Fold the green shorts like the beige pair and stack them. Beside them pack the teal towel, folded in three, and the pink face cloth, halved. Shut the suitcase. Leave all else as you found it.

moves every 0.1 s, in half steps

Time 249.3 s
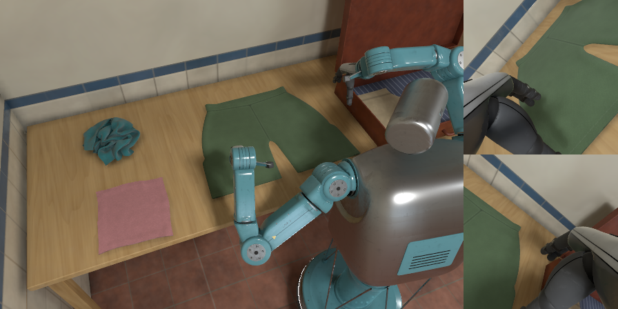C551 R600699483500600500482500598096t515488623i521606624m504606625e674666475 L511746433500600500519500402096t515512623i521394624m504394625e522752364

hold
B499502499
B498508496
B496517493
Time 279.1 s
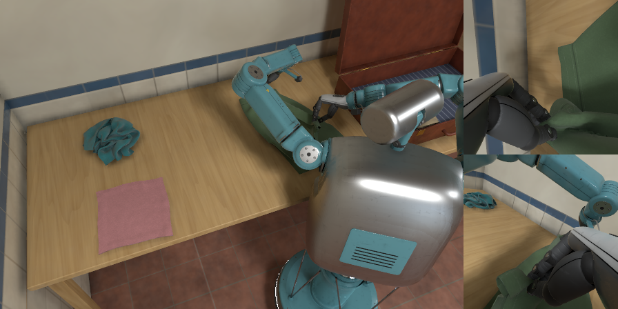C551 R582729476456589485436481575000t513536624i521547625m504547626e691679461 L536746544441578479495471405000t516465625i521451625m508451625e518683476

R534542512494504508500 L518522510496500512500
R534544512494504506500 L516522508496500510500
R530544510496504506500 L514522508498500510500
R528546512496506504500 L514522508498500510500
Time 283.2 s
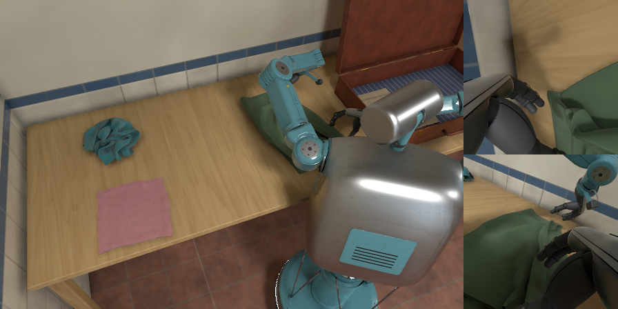C551 R611754486457589486444486582071t515504624i522589625m504589625e714694459 L559756556437574478497469405070t515496624i521411626m504411625e541692493

R504482502502500490500 L506482502504500486500
R504480502504500490500 L506482502504500486500
R504480502504500490500 L506480502506500486500
R504480500504500490500 L504478500506500486500
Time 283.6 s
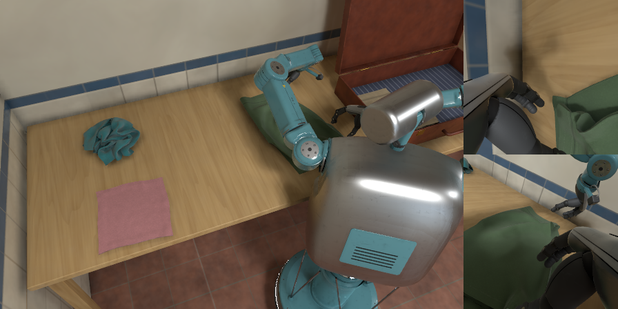C551 R612750487463592488443488582071t515504624i522589625m504589625e712686458 L560753556444580480494472404070t515496624i521411626m504411625e537690491

R502478500504500490500 L504478500504500486500
R502478500504500492500 L504478500504500486500
R502480502502500494500e486470490 L502478498504500488500
R500484500502500494500e486470490 L500482498504500490500
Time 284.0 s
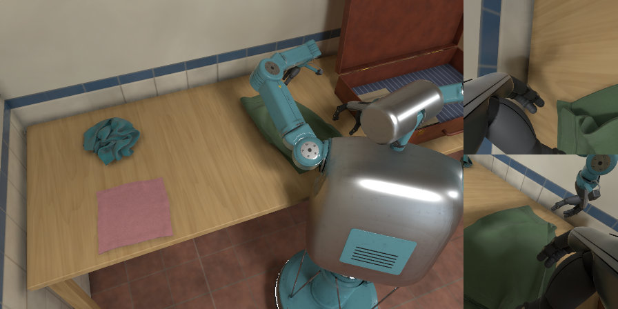C551 R613745487469595490443490581071t515504624i522589625m504589625e709680456 L561748556453586484491477403070t515496624i521411626m504411625e533688488

R500488500502500494500e486480494 L500488498504500492500
R500494500 L500492498
hold
hold
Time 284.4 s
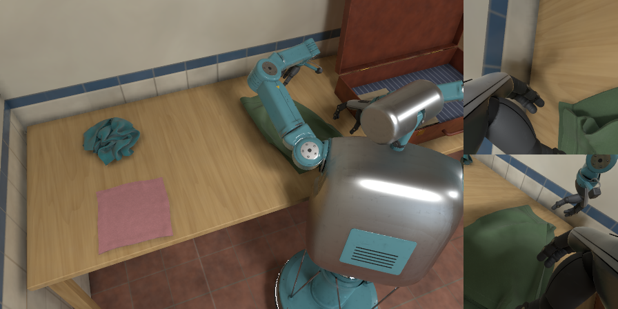C551 R613744487471595491443490581071t515504624i522589625m504589625e708677455 L561747556455588485490478403070t515496624i521411626m504411625e531688487

hold
R500502502500500498500t500505500i500496500m500495500 L498504502500500498500t500495500i500503500m500505500
R502506502t500506500i500495500 L496506504502500496500t500494500i500504500
R502510502502500496500i500495500m500495500 L494510504502500494500t500494500i500504500m500505500
R504514504502500496500t500505500i500495500m500495500 L494514504502500492500t500495500i500504500m500505500
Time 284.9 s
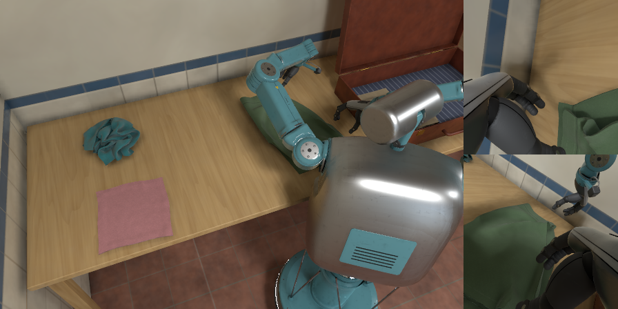C551 R613745487473596491442491581061t515509624i521585625m504585625e707677455 L561748556457589486490479403061t515491624i521414626m504416625e529688487

R504518504502500494500t500504500i500495500m500495500 L490518506504500490500t500495500i500504500m500505500
R504520504502500494500t500504500i500495500m500495500 L490520508504500488500t500496500i500504500m500505500
R504522504504498494500t500504500i500495500m500495500 L488520506504500488500t500496500i500505500m500505500
R504522504504498492500t500504500i500495500m500495500 L490520506504500488500t500496500i500505500m500505500
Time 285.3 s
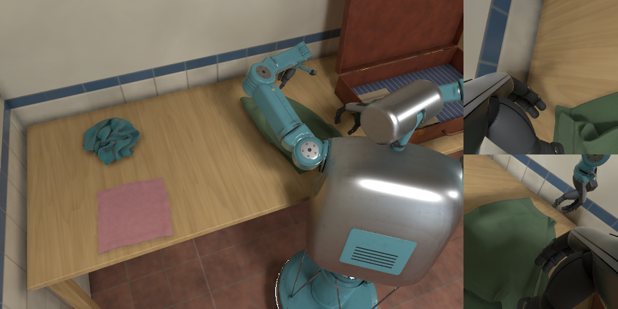C551 R615750488477597493442492581050t515514624i521579625m504579625e706678456 L559752558465593488488483402050t515486624i521420626m504422625e525691485

R504522504502500492500t500504500i500495500m500495500 L490520506506500488500t500496500i500505500m500505500
R504522504502500494500t500504500i500495500m500495500 L490520506506500488500t500496500i500505500m500505500
R504522502502500494500t500504500i500495500m500495500 L492520504504500488500t500496500i500506500m500505500
R504522502504498492500t500504500i500495500m500495500 L492520504504500488500t500496500i500506500m500505500
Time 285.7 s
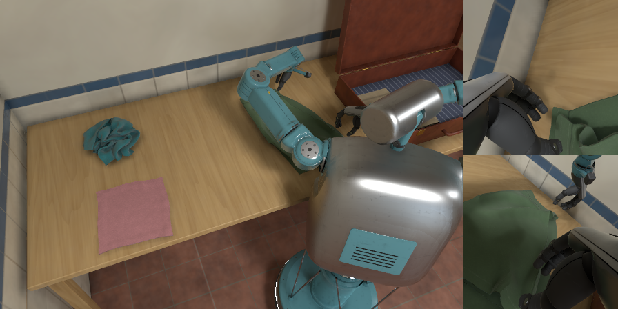C551 R616754489482598495441494580039t515518624i521572625m504572625e705680458 L557757559473596491487487402039t515481624i521426626m504428625e521694483

R502522502504498492500t500504500i500495500m500495500 L492520504504500488500t500496500i500506500m500505500
R502522502502500494500t500504500i500495500m500495500 L492520504504500488500t500496500i500506500m500505500
R504524504502500494500t500504500i500495500m500495500 L492518504506500488500t500496500i500506500m500505500
R504524504502500492500t500505500i500495500m500495500e486502506 L494520504506500488500t500496500i500506500m500505500
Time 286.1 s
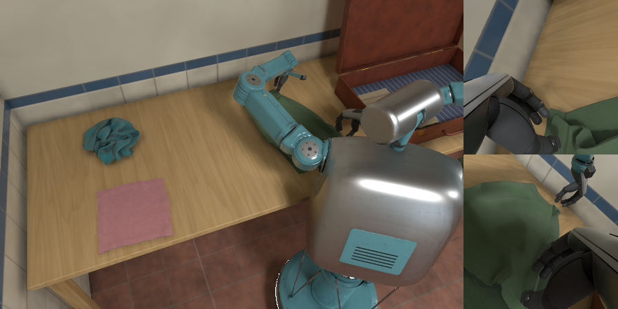C551 R617759490487599497440495580028t515523624i521566625m504566625e703682459 L556761560481598495486492401027t515476624i521434626m504434625e518697482

R502522502502500494500t500505500i500495500m500495500e488504506 L496520502504500490500t500496500i500506500m500505500
R500520502502500496500t500505500i500494500m500495500e492508506 L496520502502500492500t500496500i500506500m500505500e494504496
R502522502502500496500t500505500i500494500m500495500 L496518502502500494500t500496500i500506500m500505500
R502524502502500494500t500505500i500494500m500495500 L496516502502500494500t500495500i500506500m500505500
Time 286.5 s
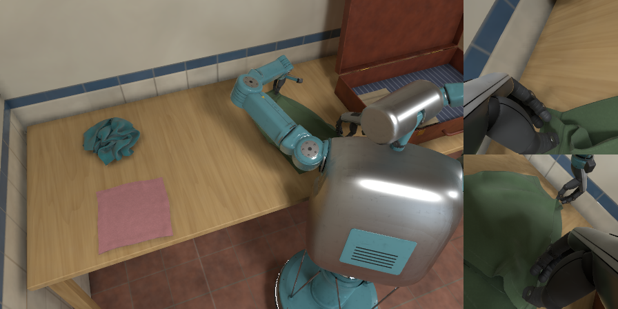C551 R617763490491600498440496580017t516528625i521560626m504560625e700683461 L555765561487599497486495401017t515473624i521440626m504440625e516699480

R502524500t500505500i500494500m500495500 L496520500t500495500i500507499m500505500
R502522500502500496500t499505500i500494500m500495500 L498520500502500496500t500495500i500507499m500505500
R502520500t499505500i500494500m500495500 L500518500t499495500i500506499m500505500e502494500
R500518500t500505500i500493499m500495500 L500516500t499495500i500505500m500505500
